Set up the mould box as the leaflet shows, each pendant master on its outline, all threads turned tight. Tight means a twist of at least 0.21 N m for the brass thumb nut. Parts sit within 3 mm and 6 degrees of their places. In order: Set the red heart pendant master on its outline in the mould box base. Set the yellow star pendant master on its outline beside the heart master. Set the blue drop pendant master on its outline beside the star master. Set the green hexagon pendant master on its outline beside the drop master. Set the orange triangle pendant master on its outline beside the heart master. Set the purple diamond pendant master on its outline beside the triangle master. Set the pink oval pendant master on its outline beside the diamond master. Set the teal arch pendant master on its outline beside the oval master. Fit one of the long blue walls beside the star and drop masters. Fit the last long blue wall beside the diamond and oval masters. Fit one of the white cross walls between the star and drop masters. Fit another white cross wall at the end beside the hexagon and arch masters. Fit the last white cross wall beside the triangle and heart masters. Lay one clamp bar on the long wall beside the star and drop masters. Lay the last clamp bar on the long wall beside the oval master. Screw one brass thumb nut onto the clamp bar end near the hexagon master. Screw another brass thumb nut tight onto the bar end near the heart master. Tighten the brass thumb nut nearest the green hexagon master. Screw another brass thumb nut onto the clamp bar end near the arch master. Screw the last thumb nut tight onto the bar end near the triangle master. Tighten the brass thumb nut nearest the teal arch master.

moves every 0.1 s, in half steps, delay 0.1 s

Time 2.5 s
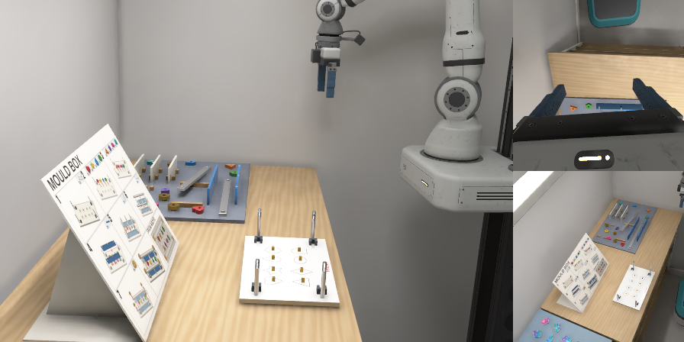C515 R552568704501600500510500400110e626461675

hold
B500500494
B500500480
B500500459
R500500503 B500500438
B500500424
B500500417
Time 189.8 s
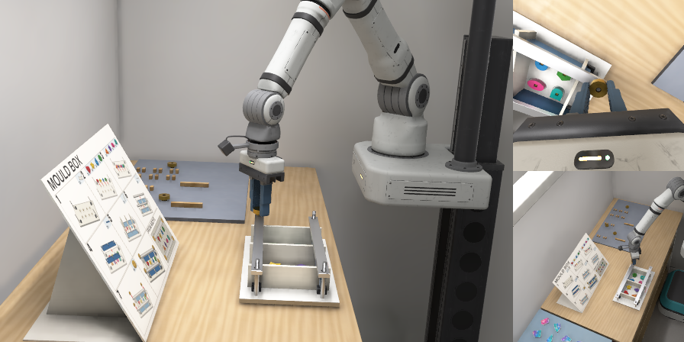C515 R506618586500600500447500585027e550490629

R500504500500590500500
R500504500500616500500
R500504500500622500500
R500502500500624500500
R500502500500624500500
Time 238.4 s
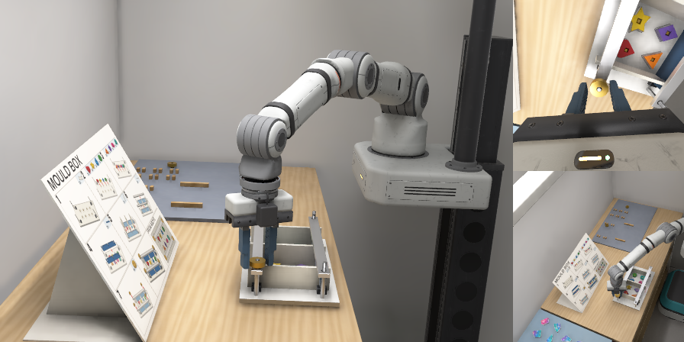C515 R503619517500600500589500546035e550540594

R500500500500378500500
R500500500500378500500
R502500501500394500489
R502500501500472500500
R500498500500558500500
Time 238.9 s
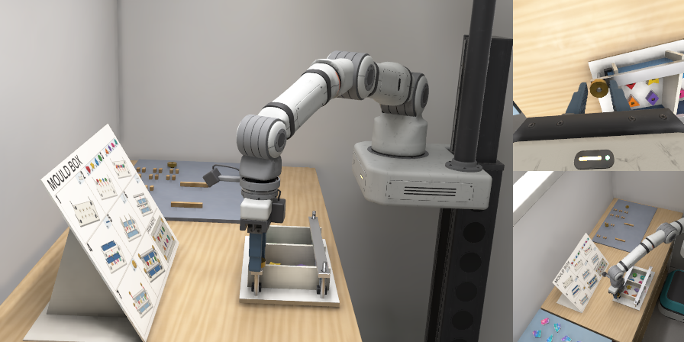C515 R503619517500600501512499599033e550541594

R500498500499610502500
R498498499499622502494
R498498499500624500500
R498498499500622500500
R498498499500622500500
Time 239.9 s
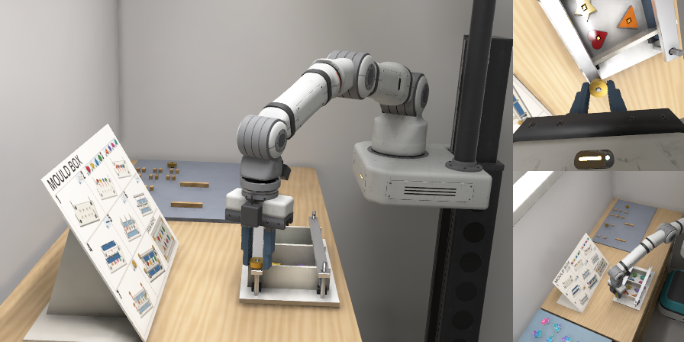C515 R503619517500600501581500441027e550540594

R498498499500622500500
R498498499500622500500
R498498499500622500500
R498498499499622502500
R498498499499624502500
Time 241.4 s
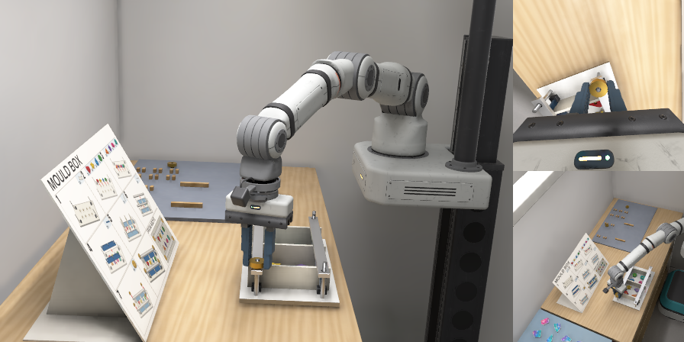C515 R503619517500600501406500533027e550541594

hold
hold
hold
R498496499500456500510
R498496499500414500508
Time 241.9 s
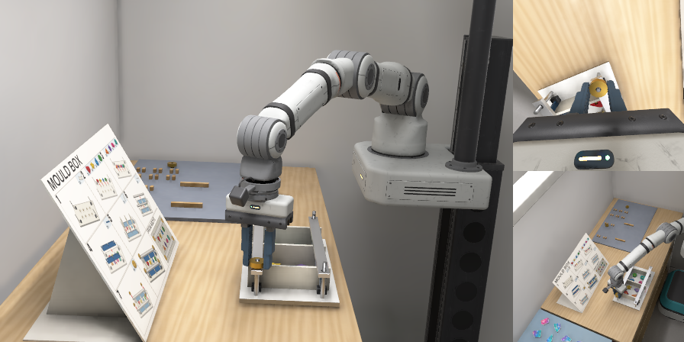C515 R503619517500600501405500532027e550540594

R498496499499388502500
R500500500500386500500
R503500500500386500500
R501502498500386500500
R500500500500386500500
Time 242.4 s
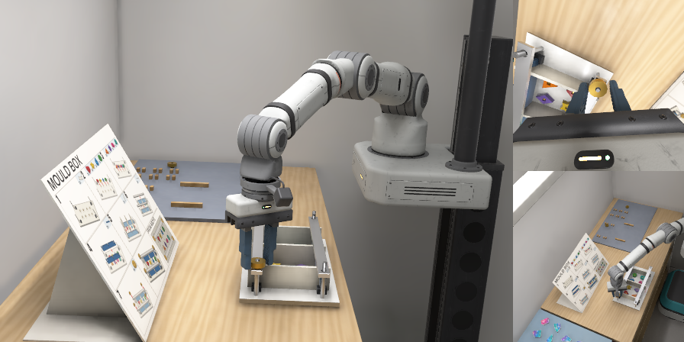C515 R503619516500600501418500443035e551541594

R499500502500388500500
R500500500500388500500
R500498500500388500500
R502498501500388500500
R500498500500388500500
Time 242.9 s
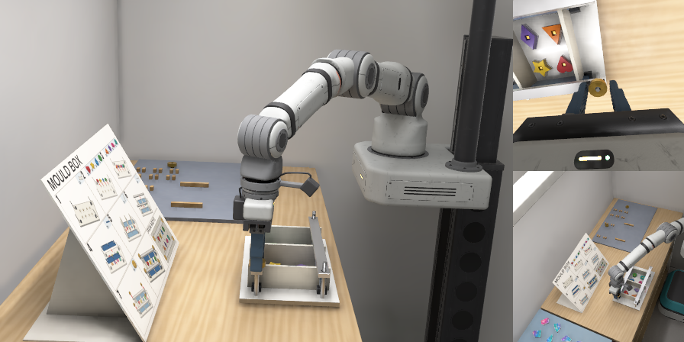C515 R503619516499600501501501400035e551540594

R500500500500388500500
R500500500500386500500
R500500500500386500500
R500498500500388500500
R500500500502388501500
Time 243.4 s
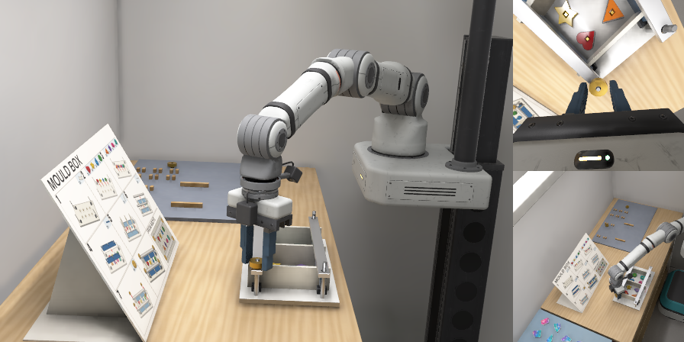C515 R503619516500600500588500452035e550540594

R500500500502388501500
R502500501500388500500
R502500501500388500500
R500500500500386500500
R500498500500400500465
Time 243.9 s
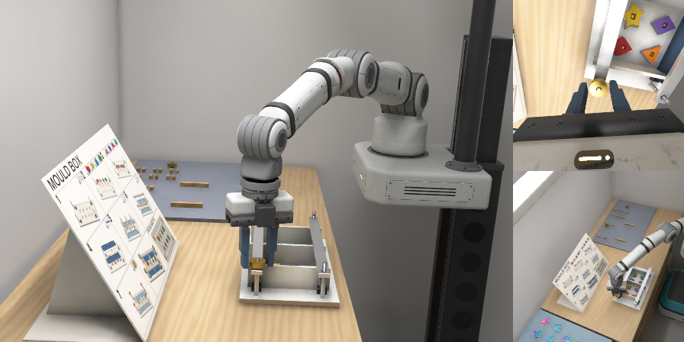C515 R503619517500600500589500545035e551540594

R500498500500474500500
R500500500500556500500
R500500500500606500500
R498500499500616500500
R498500499500618500500
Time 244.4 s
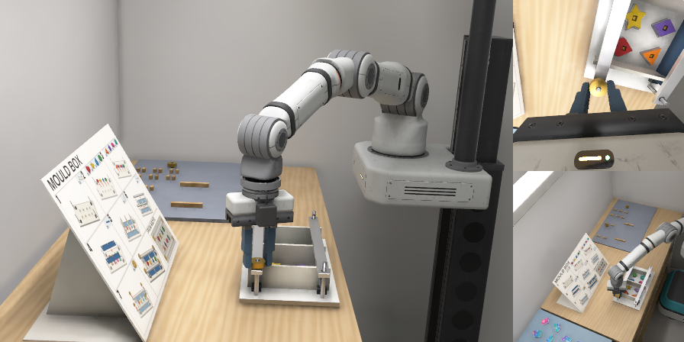C515 R503619517500600501598500520027e551540594

R498500499500618500500
R498500499500616500500
R498500499500616500500
R500500500500616500500
R500500500500618500500
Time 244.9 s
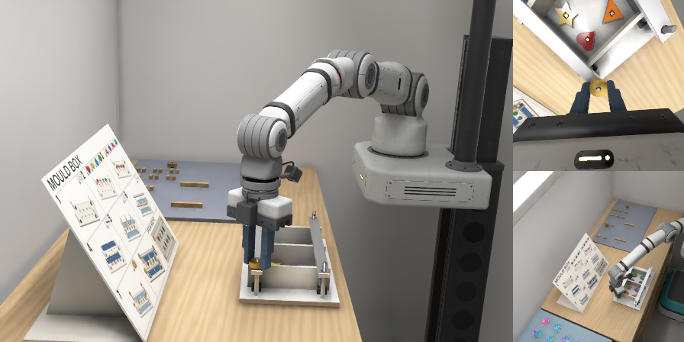C515 R503619517500600501570500429027e550540594

R500500500500618500500
R500500500500616500500
R500500500500616500500
R500500500500616500500
R500500497500618500500
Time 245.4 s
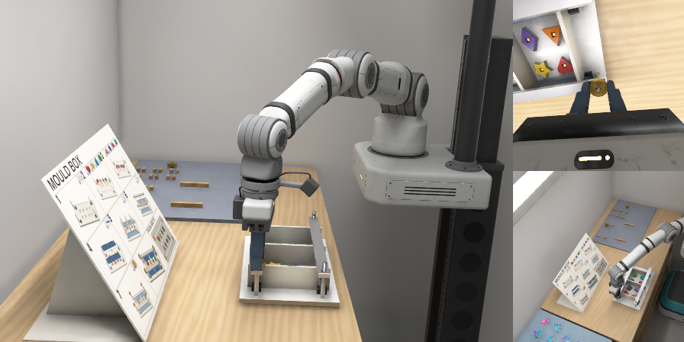C515 R503619517500600501469501405027e551540594

R500500497500620500500
R500500497500620500500
R500500497500612500500
R498500499500574500500
hold
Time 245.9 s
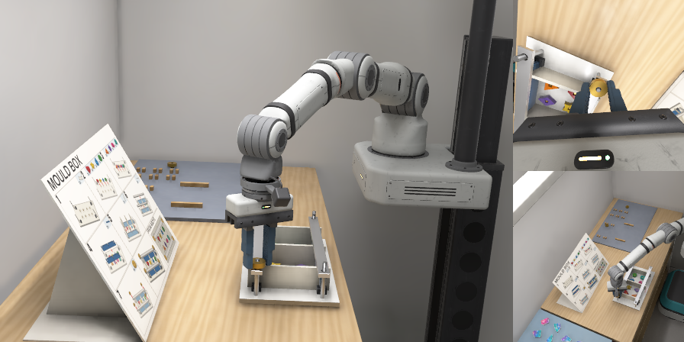C515 R504619517500600501407501462028e550541594

hold
R498500499499502502500
hold
hold
hold
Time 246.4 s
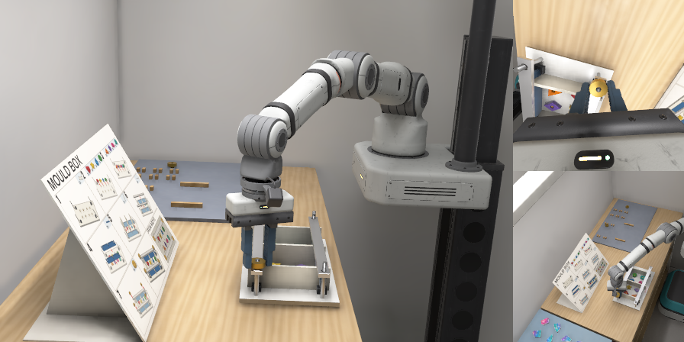C515 R503619517500600501405500468028e551540594

R498500499500536500500
R498500499500566500500
R498500499500556500500
R499500502499526502500
hold
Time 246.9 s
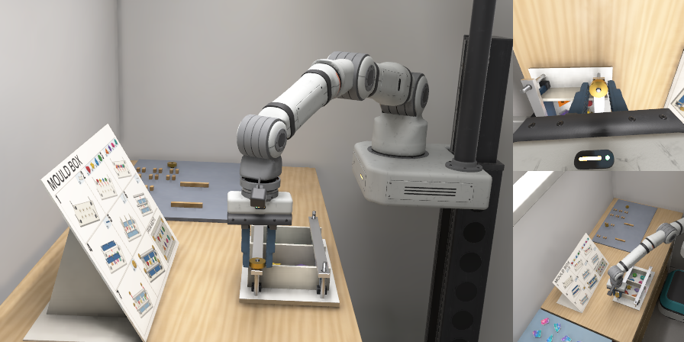C515 R503619516500600501400500498029e550541594

hold
hold
R499500502502500501510
hold
hold
R499500502500500500500
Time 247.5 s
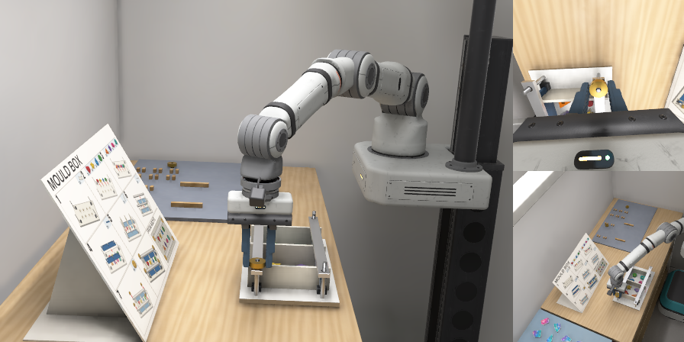C515 R503619517500600501400500499033e551540594

hold
hold
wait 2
R500484500
R500468503500498500500
R501452521500490500500
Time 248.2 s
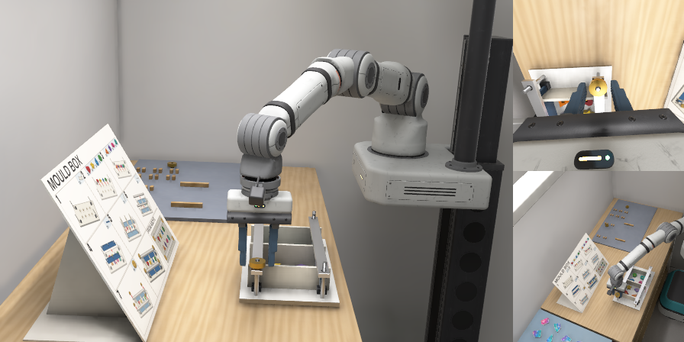C515 R503617517500600501400500499039e551540594

R503450545500476500500
R504462571500448500500
R504480586500422500500
R505496589501406498500
R504498584501402498500
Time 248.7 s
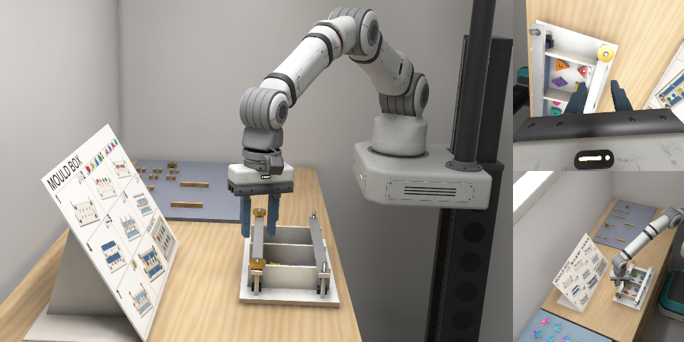C515 R504609533500600500412500452039e552514605

R504500581501402498500
R505500579500402500500
R504500581500400500500
R505498579502400501500
R503498578502400501500
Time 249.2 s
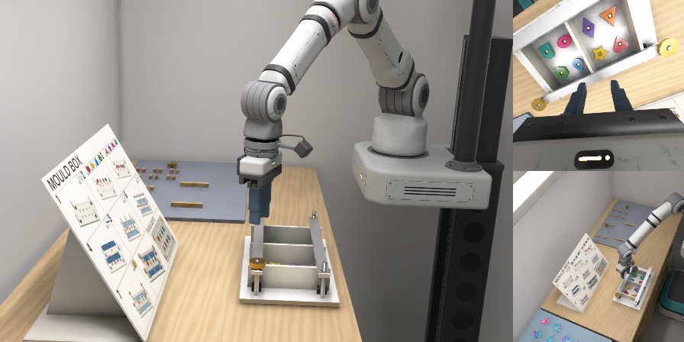C515 R505609551500600500470500405039e552502613

R505500579500402500500
R504500581501402498500
R504500581501402498500
R504500584502402501500
R503506588502408501500
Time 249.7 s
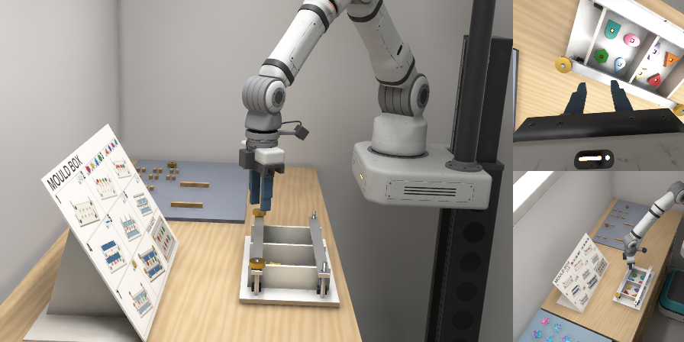C515 R505609573500600500559500419039e553490626

R504528581500432500500
R503548562501458498500
R502552534
R501538511502494501461
R502520501
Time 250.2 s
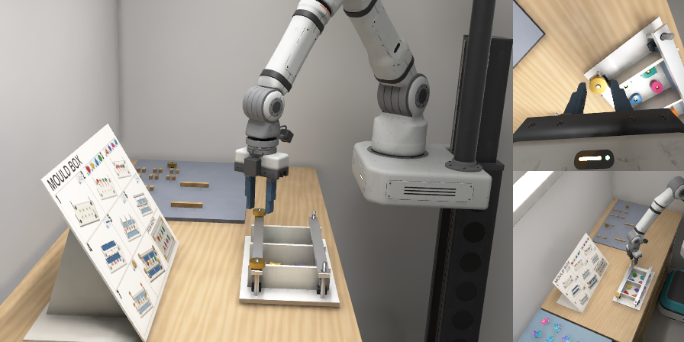C515 R506618586500600501583500444039e551489629

hold
hold
hold
hold
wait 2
R501500498500544500500
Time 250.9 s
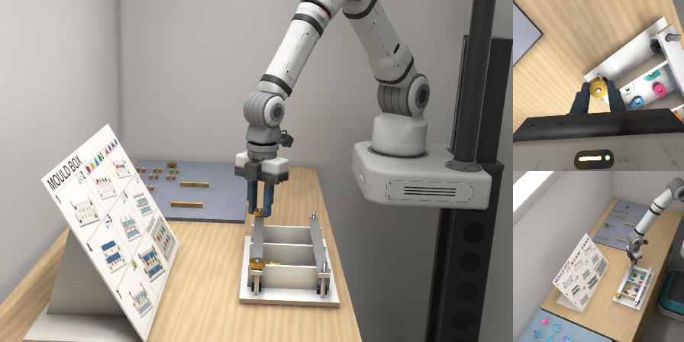C515 R506619586500600501583501444027e550490629

R501500498500588500500
R501500498500612500500
R500498500500614500500
R500498500500616500500
R500498500500616500500
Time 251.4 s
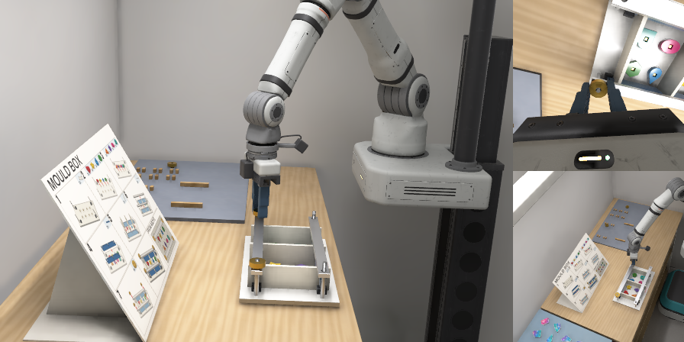C515 R506619586500600501512501401027e550490629

R500498500500616500500
R500498500500616500500
R500498500500616500500
R500498500500616500500
R500498500500618500500
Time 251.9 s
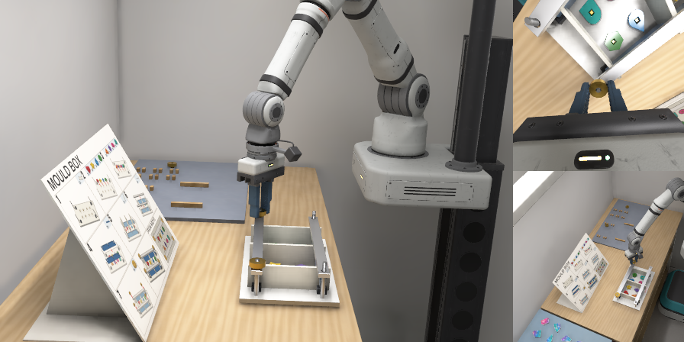C515 R506619586501600501431501427029e550490629

R500500500500610500500
R500500500500572500500
R500500500500532500500
hold
hold
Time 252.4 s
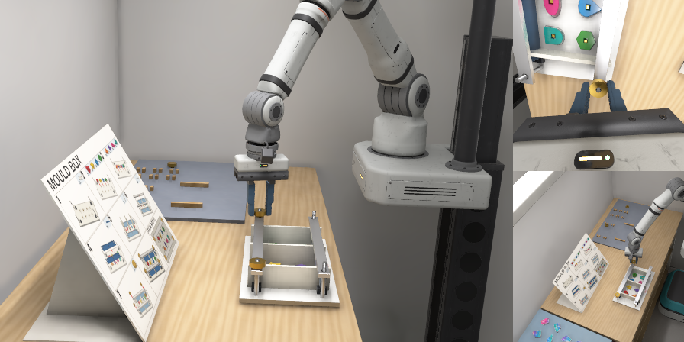C515 R506619586501600501402501481027e550490629

R500500500502536501500
R500500500502564501500
R500500500500558500500
hold
hold
